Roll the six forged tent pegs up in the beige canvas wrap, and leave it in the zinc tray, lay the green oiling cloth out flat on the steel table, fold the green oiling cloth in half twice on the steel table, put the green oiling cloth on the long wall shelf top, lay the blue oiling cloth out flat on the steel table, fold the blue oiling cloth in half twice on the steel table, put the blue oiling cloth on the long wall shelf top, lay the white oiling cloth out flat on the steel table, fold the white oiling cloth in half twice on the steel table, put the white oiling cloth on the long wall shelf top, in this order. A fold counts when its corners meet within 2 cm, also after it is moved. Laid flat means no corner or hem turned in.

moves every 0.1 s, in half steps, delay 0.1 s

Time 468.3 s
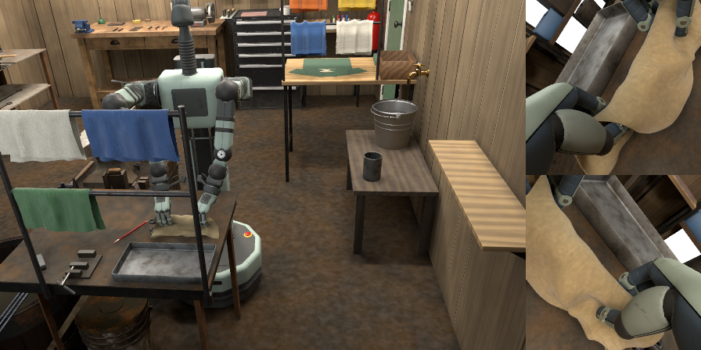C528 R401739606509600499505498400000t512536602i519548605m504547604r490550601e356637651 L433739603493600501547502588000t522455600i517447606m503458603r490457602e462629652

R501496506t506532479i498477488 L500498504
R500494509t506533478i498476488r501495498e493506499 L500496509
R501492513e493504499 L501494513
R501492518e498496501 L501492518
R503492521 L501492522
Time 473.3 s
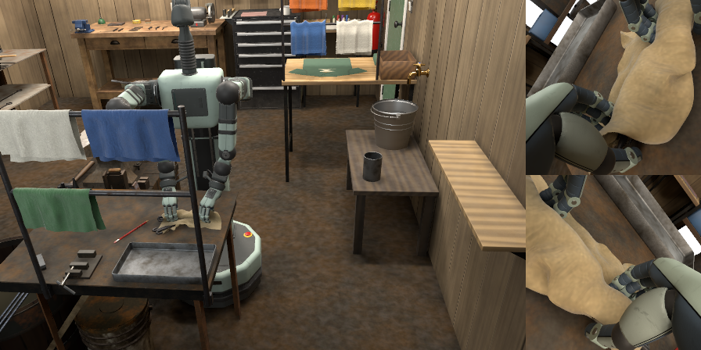C528 R404745626509600499505498400037t512515605i517566605m503564605r490564602e359641651 L435745623493600501548502588035t513484605i518437605m503436605r489436602e463630652

Rm500503500 Lt500503500i500497500m500497500r500497500
Rr500503500 Lm500498500r500498500
Rt500499500r500501500
Rt500497500i500504500m500502500r500502500 Lt500502500i500498500m500498500r500498500
Ri500504499m500503500r500502500 Lt500503500i500497500m500497500r500497500
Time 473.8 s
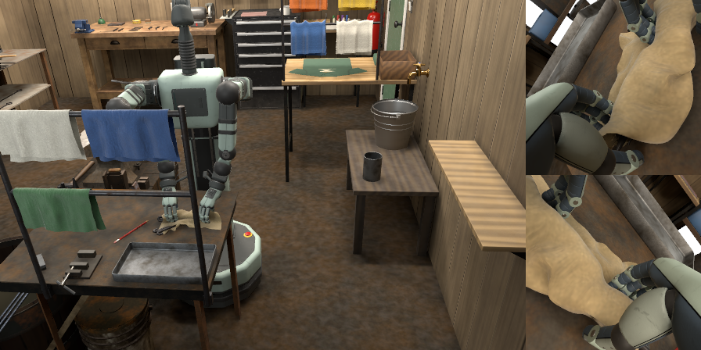C528 R404745626509600499505498400042t513513605i518568606m503567605r490567602e359641651 L435745623493600501548502588041t513487605i518434605m503434605r489433602e463630652

Rm500502500r500502500
hold
Rt500497500i500504500m500502500r500503500 Lt500502500i500498500m500498500r500498500
Rt500497500i500505500m500503500 Lt500503500i500497500m500497500r500497500
Lm500498500
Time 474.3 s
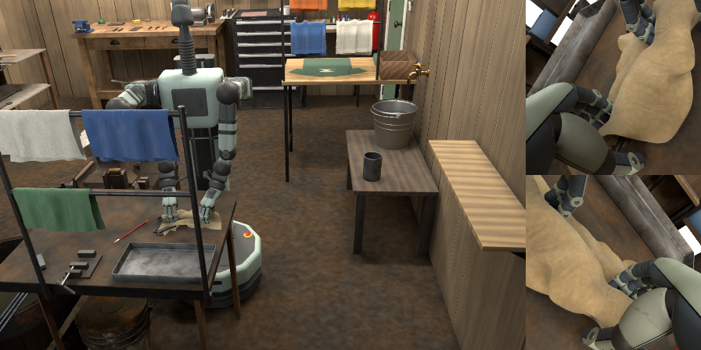C528 R404745626509600499505498400049t513509605i518572605m503570605r490570602e359641651 L435745623493600501548502588048t513491605i518430605m503430605r489430602e463630652

hold
Rt500497500i500503500m500502500r500503500 Lt500502500i500498500m500498500r500498500
R501498502t500497500i500504500m500503500 Lt500503500i500497500m500497500r500497500
Li500498500
hold
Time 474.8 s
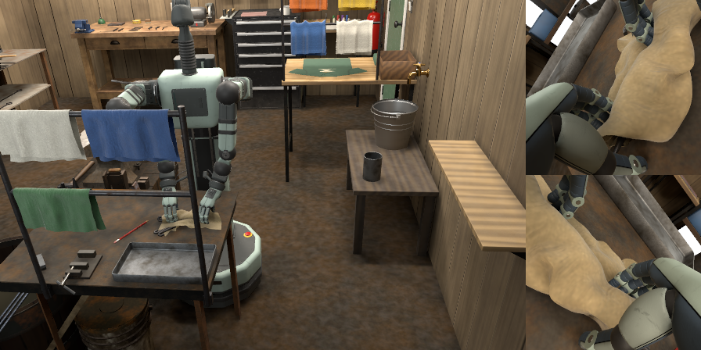C528 R404745626509600499505498400057t513505605i517576605m503573605r490574602e359641651 L435745623493600501548502588055t512494605i518426605m503427605r489426602e463630652

Rt500497500i500502500m500502500r500503500 L501496502t500503500i500498500m500498500r500498500
R499498503t500497500m500503500 Lt500503500i500497500m500497500r500497500
hold
hold
R501498502t500497500i500502500m500503500r500503500 L498498501t500503500i500498500m500498500r500498500
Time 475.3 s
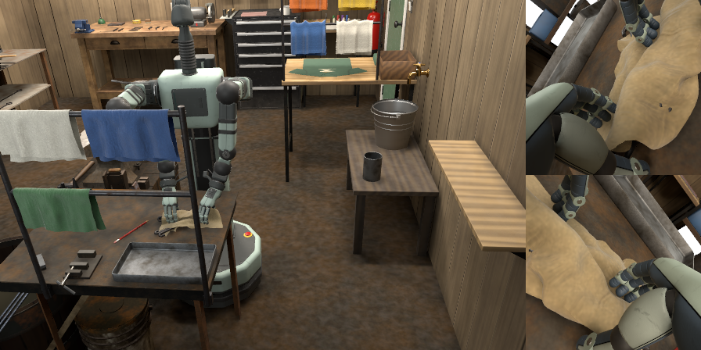C528 R404745626509600499505498400062t513503605i517578605m503577605r489577602e359641651 L435745623493600501548502588062t512497605i518424605m503423605r489423602e463630652

R501496502t500497500 Lt500503500i500497500m500497500r500497500
Rt500497500i500502500 L499496503r500498500
R501496502t500496500i500505500m500503500r500504500 Lt500504500i500496500m500496500r500496500
R498496501t500497500r500503500 L501494502t500503500i500498500r500498500
R498496501t500496500i501507500m500505500r500505500 Lt500505500i500495500m500495500r500495500
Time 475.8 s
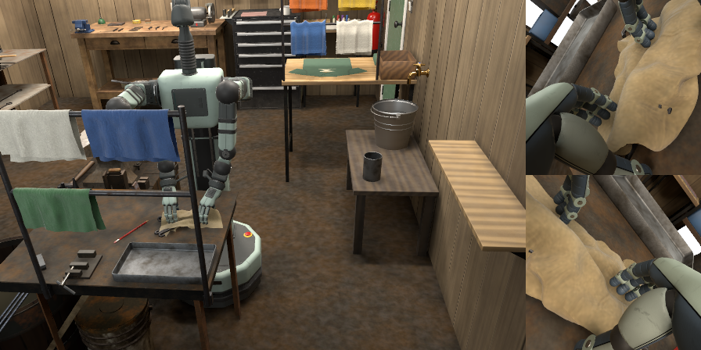C528 R404745626509600499505498400069t512498605i517581605m503580605r489580602e359640651 L435745623493600501548502588069t512501605i518420605m503420605r489420602e463629652

R499494503i500502500m500503500r500502500 L500494500t500502500i500498500m500498500r500498500
R501492502t500497500i500501500m500504500r500504500 L499494503t500503500i500496500m500496500r500496500
R499490503t500497500 L501490502t500503500
R498486501i500501500m501503500e489494501 L501486502m500497500r500497500
R498482501t500498500i500502500r500502500 L504482502t500502500i500499500m500498500r500497500
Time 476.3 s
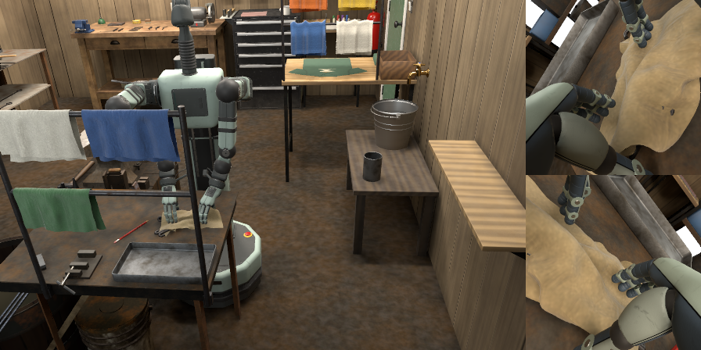C528 R404743626509600499505498400080t512493604i518586605m503586605r489586602e359639651 L435743623493600501548502588081t512507604i518413605m503414605r489414602e463628653

R497478502m500502500 L505476502
R498472504t500499500 L507472501t501502500i500498500m500498500
R497468502t500499500r500501500 L507470501
R497468502t500498500i500502499m500502500r500502500 L508470502r500499500
R497472502 L507470501
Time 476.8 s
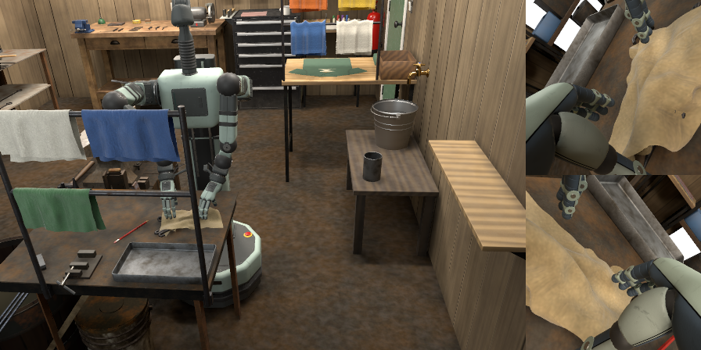C528 R403736626509600499505498400081t512491604i518586605m503588606r489589602e356633652 L436736623493600501548502588081t513510603i518412605m503411605r489411602e464621655

R497476502i500503499 L505476502t500501500i499499500m500499500
R497482502 L505484502
R499490503 L503490501
L501494502
R501498502
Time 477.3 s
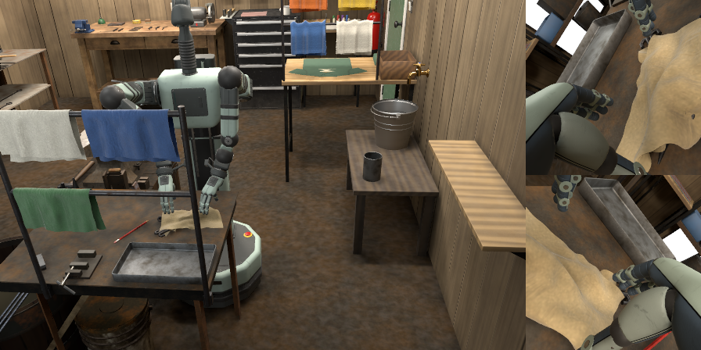C528 R402732626509600499505498400081t512489603i518589604m503590606r489590602e356630653 L438732623493600501548502588081t513511603i517411604m503411605r489410602e465617657

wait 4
L501500502
hold
hold
hold
R497498499m500499500r500499500 L498500501500498500500t500499500m500501500
R495498496t500502501i500498501m500498500r500498500 L497500502t500498501i500502501r501502500
R492496491t500505502m500499500r500497500 L491498500502498499500t500495502i500504502m500503500r501503500
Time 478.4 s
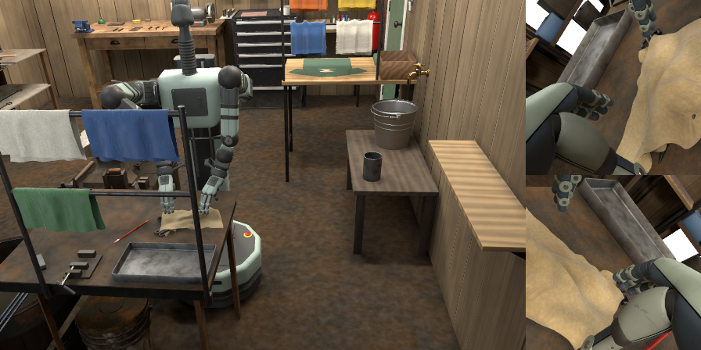C528 R402732626509600499505498400081t512490603i518589604m503589606r489590602e355630653 L438732623493600501547502588081t513510603i517411604m503411605r489410602e465617656

R489494485t500510503i500495502m500498500r500496500 L487500501503496498500i500501500m500501500r500501500
R485494481t500502501i500498501m500498500r500499500 L484500500503494498500i500503501m500504500r500503500
R485494481502500499500t500502500m500499500r500497500 L484502500503494498500t500496501i501500500m501500500r500505500
R486494483t500510501i500495501m500497500r500496500 L486502499502494496500t500487502i500505501m500503500
R487494482500498500500t500501500i500499500r500498500 L486504499504494495500t499499500i500499500m500502500r500501500
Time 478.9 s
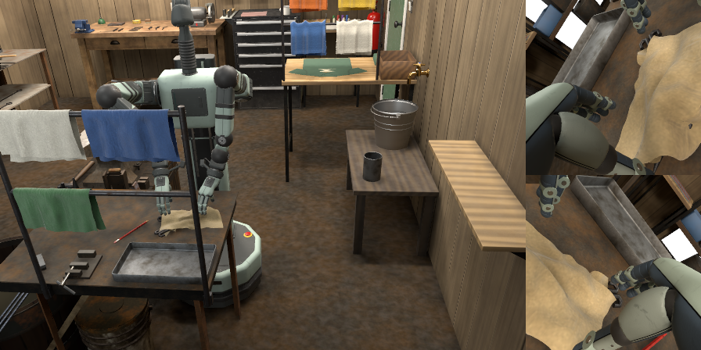C528 R399730621509600500505499400078t512496605i518585606m503587605r489585602e351628654 L434732623495600504543499590076t513504605i518417606m503414605r490416602e460617657

R489494485500498500500t500500499i500498500m500496500r500497500 L487506501505494497500t499500499i500499499m500504500r500503500
R490494487t500497498i500498499m500495500r500496500 L489506501503494498500t500502499i500499499m500505500r500504500
R492496491t500500499 L489508501503494498500t500499499i500504499r500504500
R496498493t500503500i500497500m500495500r500496500 L492508502505494497500t500498500i500504499m500505500r500505500
R498498497500498500500t500504500i500496500m500495500r500496500 L494510501t500497500i500503498m500505500r500505500
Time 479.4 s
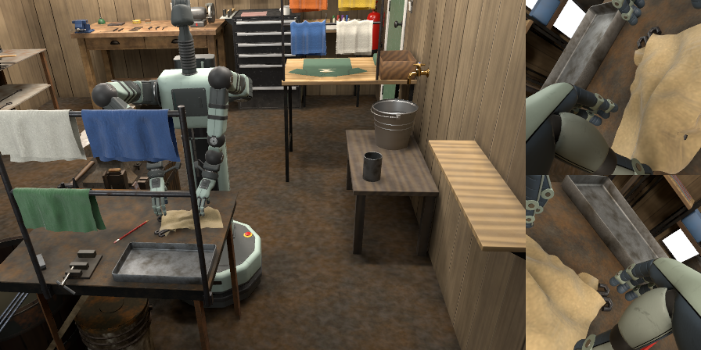C528 R396730618509600500506499400069t513499605i518580606m503581605r489580602e348628655 L431734622497600508538494592068t513500605i517422607m503420605r490420602e456618657

Ri500499500m500499500 L496512500502498499500t500497500i500504499m500505500r500505500
Rt500512500i500494500m500498500 L497518502i500502500m500505500r500504500
Rt500501500i500499500 L499522503t500497500i500504500m500505500r500504500
Rt500506500i500497500m500497500 L499526503
Rt500495500i500501500m500499500 L498524501t500497500i500503500m500503500r500502500
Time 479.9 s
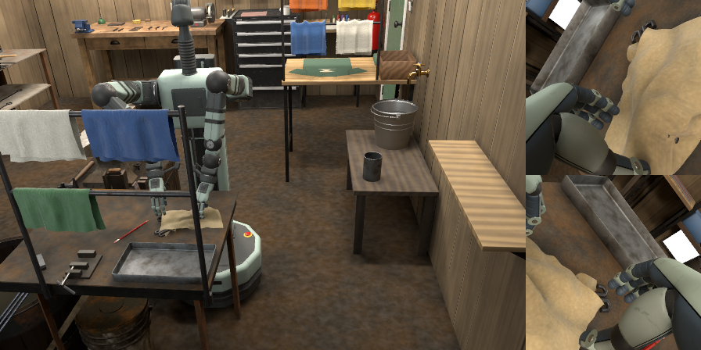C528 R396729617509600500507499400055t513508605i518574606m503577605r489576602e347628655 L430739623498599510536492593057t513496605i517427606m503427605r490428602e454622656

L499520503
L501514502t500497500
Lt500497500
hold
Lt500496500i500503500m500502500r500504500
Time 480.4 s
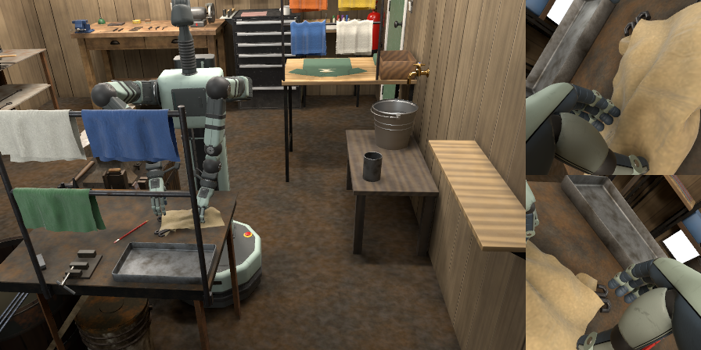C528 R396729617509600500507499400060t512503605i518575606m503575605r489576602e347628655 L430743623498599510536492593051t513493605i517430606m503430605r490429602e454626654

Lt499500500i501500500r500501500
Lt499497500i500502500m500502500r500502500
Lt500495499i500503499m500502499r500503500
Lt501484498i500509499m500505499r500506500
Lt499500500i501500500m500501500r499500500
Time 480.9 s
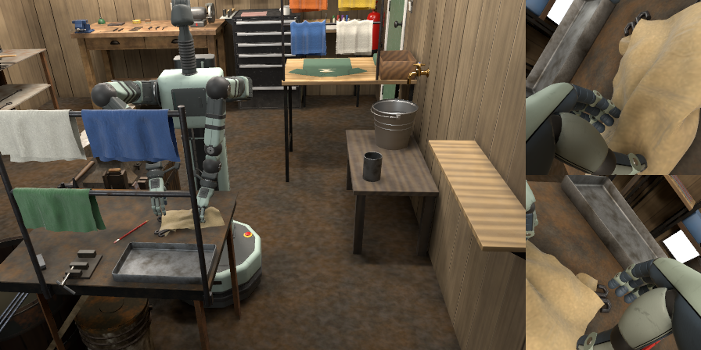C528 R396730617509600500507499400060t512503605i518575606m503575605r489576602e347628655 L430743623498600510536492593045t513490605i517433605m503432605r490432602e454626654

Lt499501500i500499500m500501500r499500500
Lt500495500i500504500m500501500r500502500
Lt501483497i499510498m500504499r500507500
Lt502475494i499515497m500507499
Lt502475491i500515496m500509498r500506500
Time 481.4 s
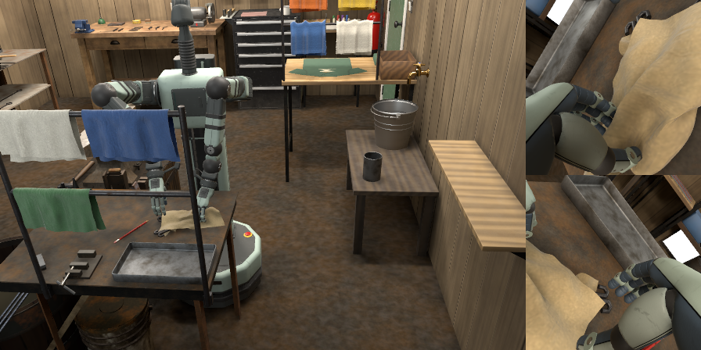C528 R396730617509600500507499400060t512503605i518575606m503575605r489576602e347628655 L430743623498600510536492593025t513477603i517442604m504437604r489439602e454626654

Lt501482493i500512497m500508498r500505500
Li500511497m500506499r500506500
Lt500495499i500508498m500504500r500505500
Lt500493498i500509498m500504500r500504500
Lt501491497i500510497m500504500r500504500
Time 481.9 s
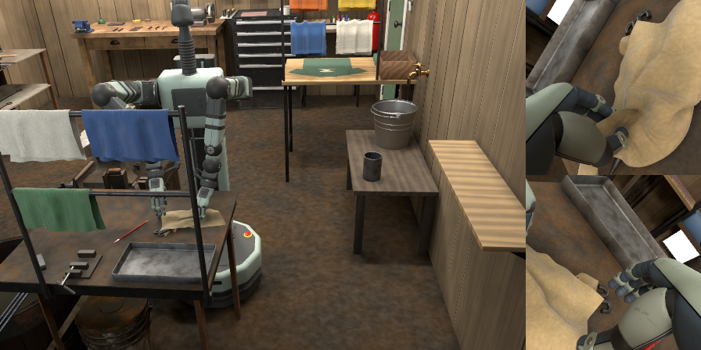C528 R396730617509600500507499400060t512503605i518575606m503575605r489576602e347628655 L430743622498600510536492593002t514462599i518450603m503447603r489447602e454626655

Lt501490496i499511496m500504499r500504500
Lt501488495i499512496m500505499r500504500
Li499513496m500505499
Lt501487494i500514495m500505499
Lt501486493i500515494m500506498r500503499
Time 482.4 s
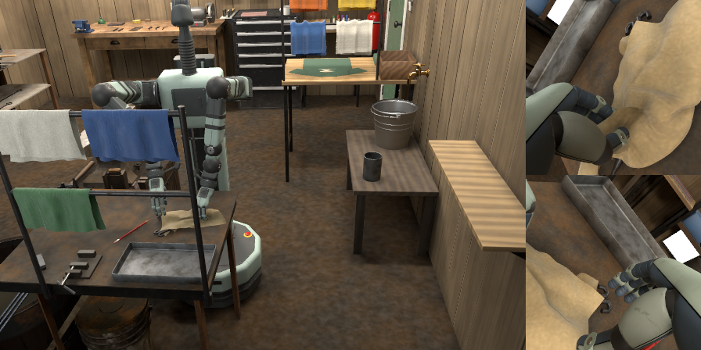C528 R396730617509600500507499400060t512503605i518575606m503575605r489576602e347628655 L430743623498600510536492593000t514462600i517450605m503449604r489451603e454626655

Lt501485493i499515494
hold
Li499516494m501506498
Lt501484492r500502500
hold
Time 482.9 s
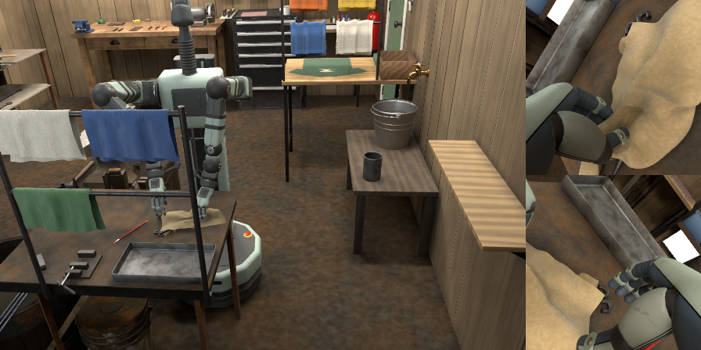C528 R396730617509600500507499400060t512503605i518575606m503575605r489576602e347628655 L430743623498600510536492593000t515462601i518450605m503450604r489453602e454626655

Lt501483492
Li498517493m500506497
Lr501502499
L500496500t501483491m500507497
L500490500
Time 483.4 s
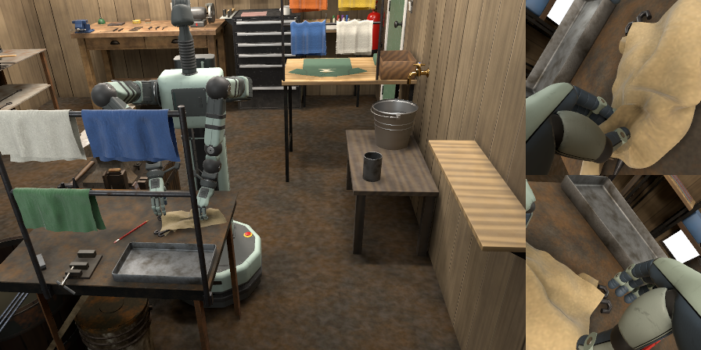C528 R396729617509600500507499400060t512503605i518575606m503575605r489576602e347628655 L430743623498600510536492593000t515462601i517450605m504450604r489454603e454626655

L499486498i500518493r500502500
L501482497
L501478497t501482491
L500476496m500507497r500502499
L500476496
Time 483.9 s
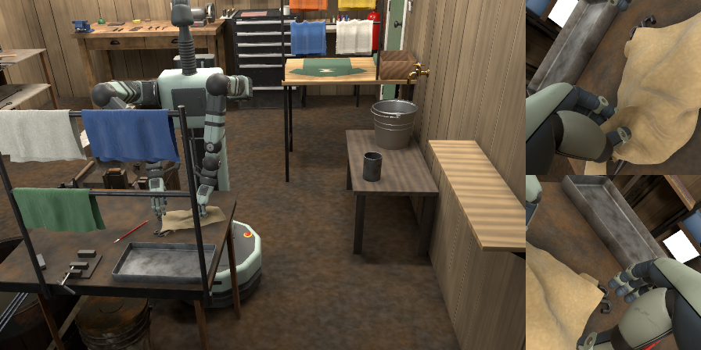C528 R396730617509600500507499400060t512503605i518575606m503575605r489576602e347628655 L430739622498600510537492593000t516462602i520450606m503451604r489455603e454622656

L499476498t500481490i497518492
L499480498r500502500
L499488498m501507497
L500494500
hold
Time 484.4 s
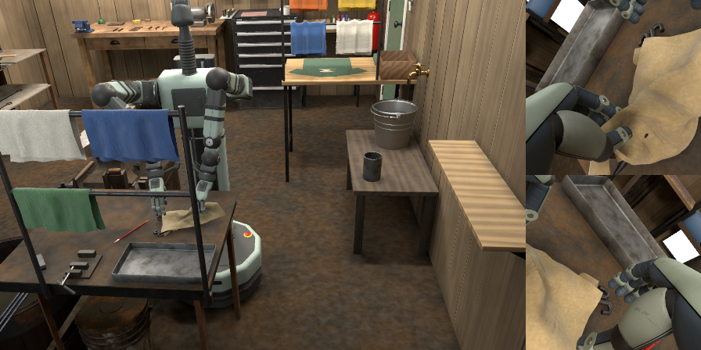C528 R396729617509600500507499400060t512503605i518575606m503575605r489576602e347628655 L429735621498600510536492593000t517462602i521451606m503451605r489455603e454619657

L501498502
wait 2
R499498503 L501496502
L503494501
R498496504 L505492502
R498496505498498501500 L508490502
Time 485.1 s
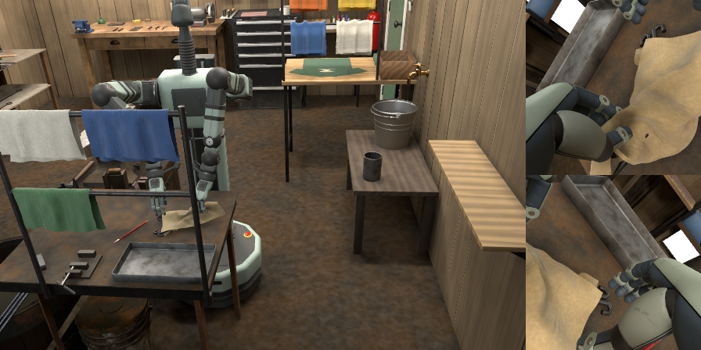C528 R396729617509600500507499400060t512503605i518575606m503575605r489576602e347628655 L430734620498600510537492593000t517462602i522451606m504451605r489456603e455618657

R498494505 L510488501
R498494505497498499500 L512486500
R497492506497496499500 L513486499
R497494506497496499500 L513486502
R497494506496496500500 L513486502
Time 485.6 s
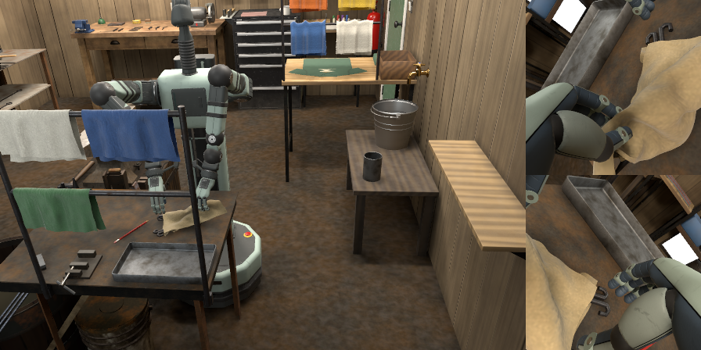C528 R395728618509600499509498400060t512503605i518575606m503575605r489576602e346627656 L432732620498600510537492593000t517462602i522451606m504451605r489456603e457616658

R498494505 L513484499
R498492505497498499500 L513484499
R499494507497496499500 L513484502
R498494508496496500500 L511486503498502501500
R497494506495496498500 L512484500497502502500
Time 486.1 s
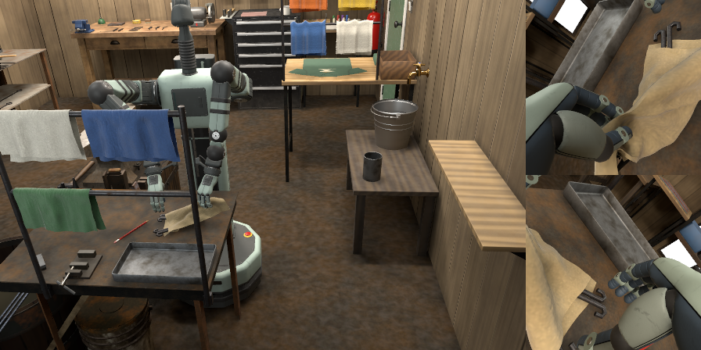C528 R394727619509599496512495401060t512503605i518575606m503575605r489576602e344626656 L436728620498600510537492593000t517462602i522451606m504451605r489456603e460612660

R498494508495496498500 L513484499495502503500
R498494508496496500500e488506502 L513484502496502505500
R499494507496496500500 L513486502498502504500
R499494507495496498500 L512484500498502504500
R498494505495494498500 L512484500495504503500
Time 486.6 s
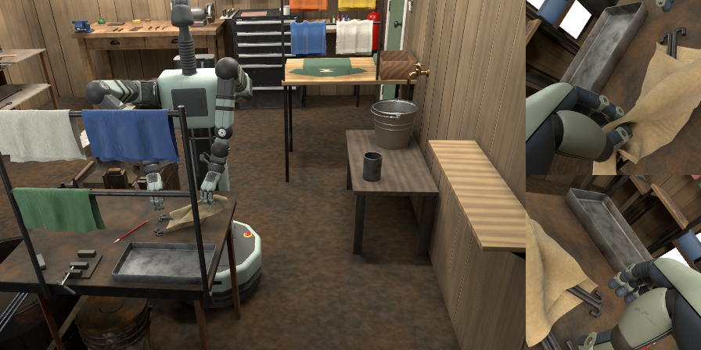C528 R393726620510599492515491402060t512503605i518575606m503575605r489576602e341626657 L438725620495600507538496592000t517462602i522451606m504451605r489456603e464610660

R499494507 L513484502495502503500
R499496507497496499500 L511486503498502504500
R501496506496496500500 L510488501
R500496504497498499500 L505490502498502501500
L504492502498502501500
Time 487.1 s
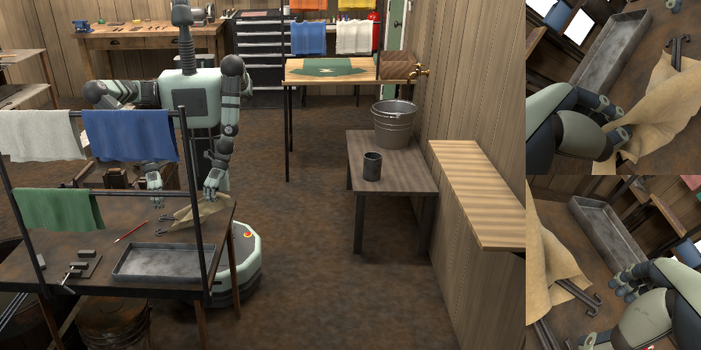C528 R393725621511599489519487403060t512503605i518575606m503575605r489576602e338626658 L441721619492600504540499591000t517462602i522451606m504451605r489456603e468608662

R499498503
L501498502
hold
hold
hold
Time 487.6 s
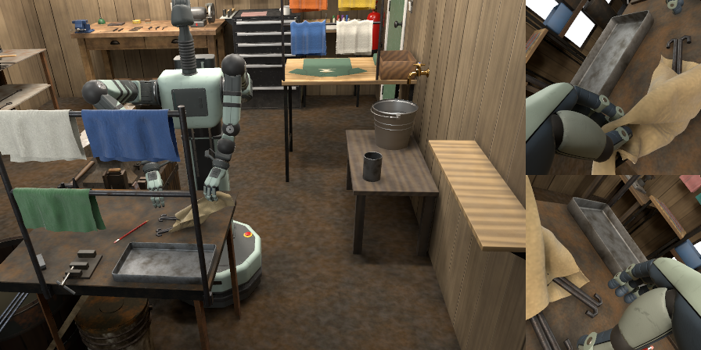C528 R393725622512599489520486403060t512503605i518575606m503575605r489576602e338626658 L441721619492600503541500591000t517462602i522451606m504451605r489456603e469608662

R499498503498498501500 L501496502
L501494502498500501500
R496498505497498499500 L501490502497500502500
R494500506497498499500 L501488502497500502500
R494500506496496498500 L499484503494500501500
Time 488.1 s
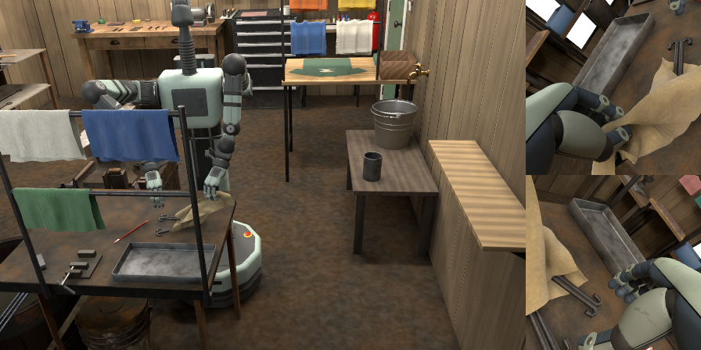C528 R392724622512598487521485403060t512503605i518575606m503575605r489576602e337626659 L442720619491600502541502591000t517462602i522451606m504451605r489456603e469607662

R494498506496496498500 L499482503494500501500
R492498507496496500500 L498482501495500503500
R492498507496496500500 L500482500495500503500
R494498506495496498500 L501482502495500503500
R494500506496496498500 L501482502493500504500
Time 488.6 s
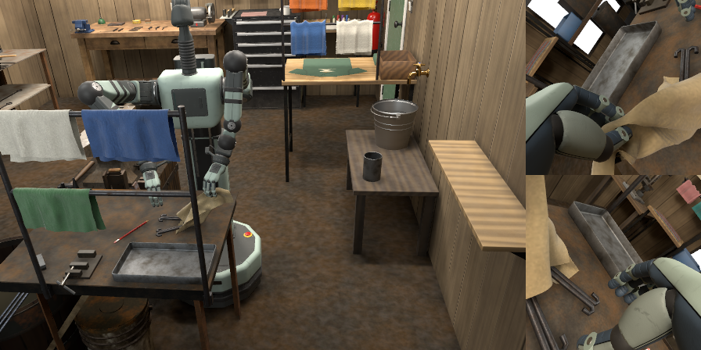C528 R390724623513598484524481405060t512503605i518575606m503575605r489576602e332627660 L441715619489599497541508591000t517462602i522451606m504451605r489456603e471605664

R494500506496496498500 L498482501493500504500
R493498504495496498500 L498482501494500501500
R491498505495494498500 L498482501496500500500
R494500506495494498500 L498482501495500503500
R494500506495494498500 L498482501495500503500
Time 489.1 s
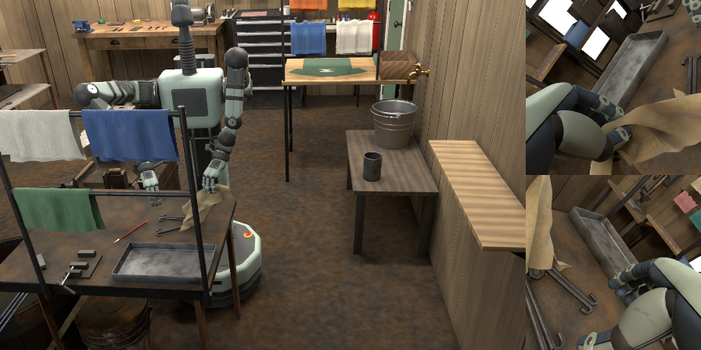C528 R389724624515597481528477407060t512503605i518575606m503575605r489576602e328629662 L441712618487599492541513590000t517462602i522451606m504451605r489456603e472603666

R494498506495494498500 L498484501495500503500
R494498506496496498500 L497484502495500503500
R494500506496496498500 L497482502
R494500506495494498500 L496482500497500502500
R494498506495494498500 L496482500495500503500
